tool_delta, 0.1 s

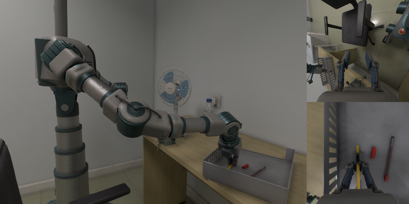R 324 360 701, 34 84 42, 77 1 -64, 6. L -147 264 865, 13 75 -65, -47 62 63, 44. Base. Camera 383, 0 17 99, 100 -1 0

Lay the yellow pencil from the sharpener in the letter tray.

R500499502500500500494 L500500500 B500500500
